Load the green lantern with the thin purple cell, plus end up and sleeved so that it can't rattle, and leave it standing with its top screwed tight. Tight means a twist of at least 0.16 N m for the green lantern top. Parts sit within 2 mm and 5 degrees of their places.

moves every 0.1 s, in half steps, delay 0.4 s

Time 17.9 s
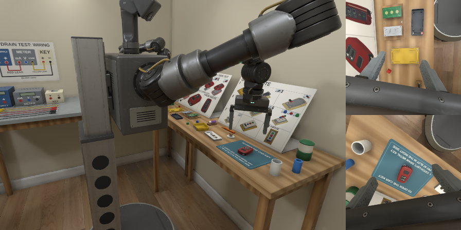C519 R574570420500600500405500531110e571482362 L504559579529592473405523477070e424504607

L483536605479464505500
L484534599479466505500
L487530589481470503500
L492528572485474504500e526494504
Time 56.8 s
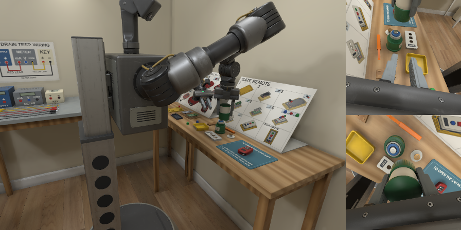C519 R567572481500600499598500482051e573478426 L554576514517550415402500480024e483527599

R500508500500500500500
hold
hold
hold
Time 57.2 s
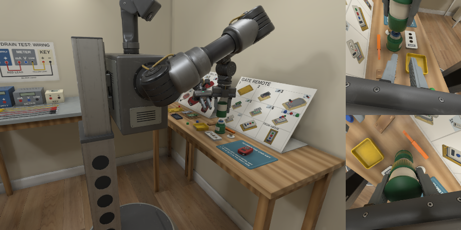C519 R567574488500600500600500494051e572479431 L554576514517550415402500480024e483527599

hold
hold
R500498498 L500500500
hold
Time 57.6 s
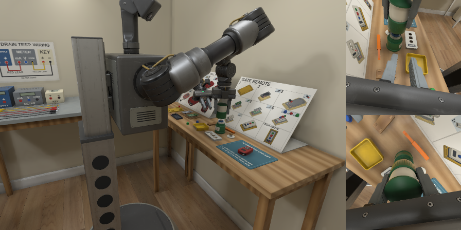C519 R567575488500600500600500494051e572480431 L554576514517550415402500480024e483527599

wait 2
R500514500
R502530500500500502500
R502536500
R502534498
R500526498
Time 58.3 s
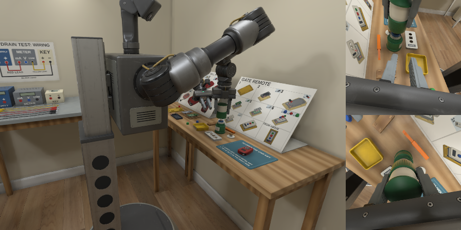C519 R567575488500600500600500494051e572480431 L554576514517550415402500480024e483527599

R498520498
R498510500
hold
hold
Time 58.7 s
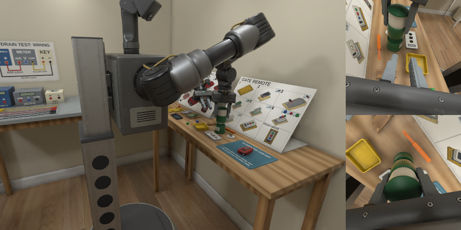C519 R567582488499600500600501494051e574485432 L554576514517550415402500480024e483527599

R500506500
R500512500500508500500
R500512500500544500500
R500512500500586500500e508520499
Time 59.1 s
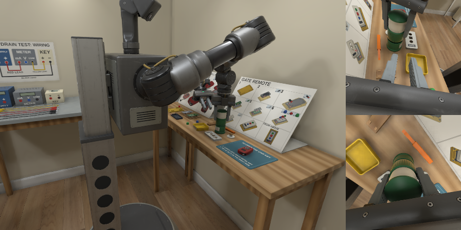C519 R567584488500600500600500494051e575486433 L554576514517550415402500480024e483527599

R500512500500612500500e511524498
R500512500500618500500e512528500
R500512500500618500500e512526498
R502512500500618500500
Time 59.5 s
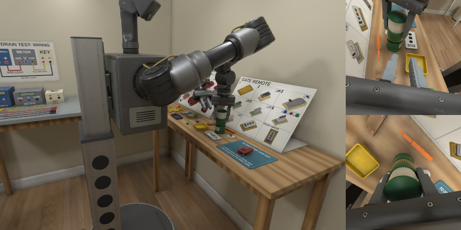C519 R567584488500600500595500468051e575487432 L554576514517550415402500480024e483527599

R502512500500618500500
R502512500500620502500
R502512500500620500500e508522501
R500512500500620500500e499504504
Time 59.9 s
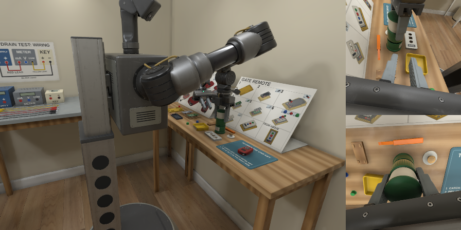C519 R567584488500600500543500410051e577491432 L554576514517550415402500480024e483527599

R500512500498618500500e499502504
R500512500500618502500e502508502
R500512498500618502500e502506502
R500512498500620502500e502508502
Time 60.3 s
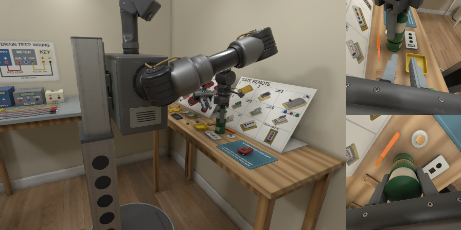C519 R567584488500600500475500403051e579494431 L554576514517550415402500480024e483527599

R500512500498620502500e504512503
R500512500500618502500e502506502
R500512498500618500500e502506502
R500512498500610500500e504514501
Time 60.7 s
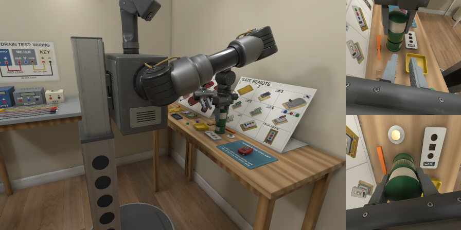C519 R567584488500600500413500451051e578493431 L554576514517550415402500480024e483527599

R500506498500576502500
R500502500500534502510
R500500500500508502508
hold
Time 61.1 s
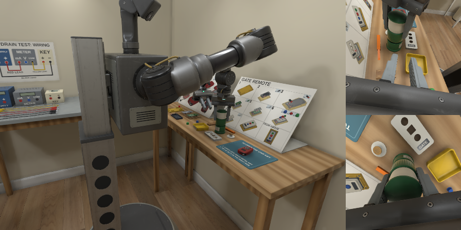C519 R567584488501600500404501527051e578493431 L554576514517550415402500480024e483527599

hold
R498500498500492500500
R500500498500454500500
R500500500500414500500
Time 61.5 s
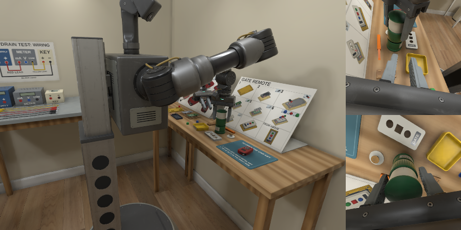C519 R567584488499600500413500549060e579494431 L554576514517550415402500480024e483527599

R500500500500388500500e491478505
R500500502502382500500
R500498500502380500500
R500500500500382500500e489480504
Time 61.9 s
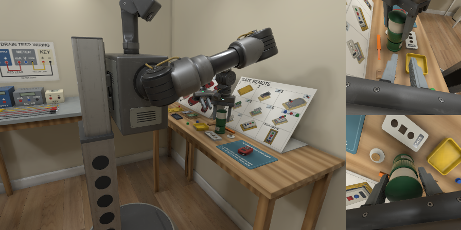C519 R567584487499600500405499532059e579494431 L554576514517550415402500480024e483527599

R500500498500382500500
R500500500500382500500
R500498500502382500500e487476504
R500498500502382500500
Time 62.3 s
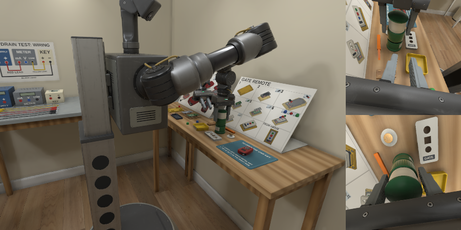C519 R567584488499600500411499454059e577490432 L554576514517550415402500480024e483527599

R500500500502380500500
R500500500500380500500
R500500500500382500500e482476509
R500500500500384500500
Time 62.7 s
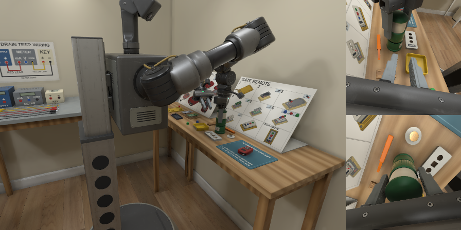C519 R567584488499600500471500404059e575486433 L554576514517550415402500480024e483527599

R498500500502382500500
R498500498502382500500
R500500498502380500500
R500500500500382500500e493492503
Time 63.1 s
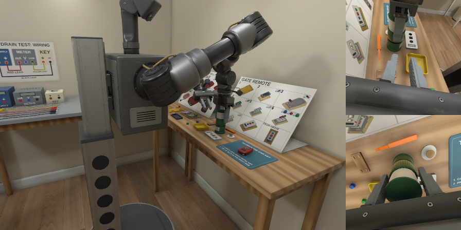C519 R567584488500600499549500413059e572482434 L554576514517550415402500480024e483527599

R500498502500382500500
R500498500500382500500e502502500
R500498500502382500500
R500502498502382500500
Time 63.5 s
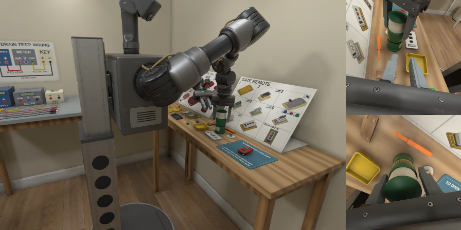C519 R567584487499600500597500476059e570479435 L554576514517550415402500480024e483527599

R500500500500382500500e500500500
R500500500500382500500
R500500500500382500500e505506497
R502500498500390500500
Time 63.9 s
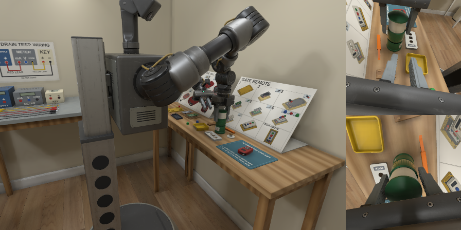C519 R567584488500600500585500553059e569478436 L554576514517550415402500480024e483527599

R500500500500426500500
R500498500500468500500
hold
R500500500500500500483
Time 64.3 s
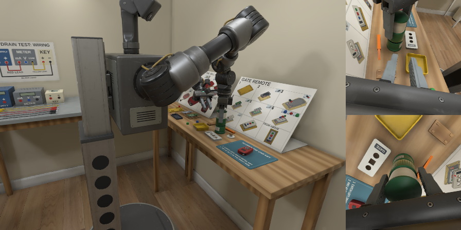C519 R567584488500600500511500599059e569478436 L554576514517550415402500480024e483527599

hold
hold
hold
hold
